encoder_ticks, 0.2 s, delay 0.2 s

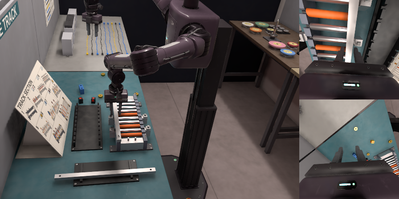R joints 136 49 -143 87 -76 28 59, 515 -389 289, 0 0 -100, -86 50 0, 40. L joints 90 36 -114 109 -67 -8 71, 407 138 73, 0 0 -100, 100 1 0, 30. Torso joints 861. Base. Camera 499 1299 898, -18 -82 -53, -98 17 8
3590,2607,423,3043,1182,2370,2715,40,3069,2463,748,3287,1290,1959,2857,30,861,0,0,2048

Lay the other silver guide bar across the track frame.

3591,2607,424,3045,1181,2369,2716,40,3120,2526,755,3329,1259,1993,2766,30,861,0,0,2048
